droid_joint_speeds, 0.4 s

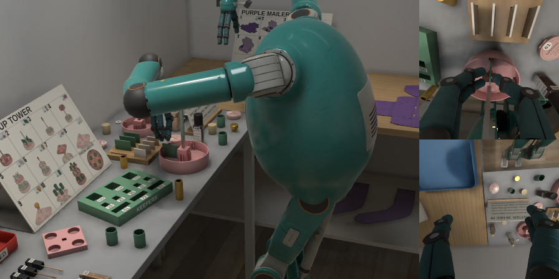R joints 91 100 -52 123 116 -101 -40, 334 -332 311, 0 -1 -100, 0 100 -1, 126, tips 0 -75 146, 12 74 147, -12 74 147. L joints 82 44 -66 102 -90 98 -15, 401 97 94, -19 5 -98, 0 -100 -6, 12, tips 0 15 145, 12 -14 147, -12 -14 147. Torso joints 468. Base. Camera -414 1702 914, 35 -84 -42, -93 -37 -4

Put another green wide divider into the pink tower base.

[0.00, 0.00, 0.00, 0.00, 0.00, 0.00, 0.00, 0.00, 0.000, 0.000, 0.000, 0.000, 0.000, 0.000, 0.000, 0.000, 0.000, 0.23, -0.30, -0.02, -1.11, 0.01, 0.09, -0.75, 0.90, 0.000, 0.000, 0.000, 0.000, 0.000, 0.000, 0.000, 0.000, 0.000, 0.000, 0.000, 0.000, 0.000]
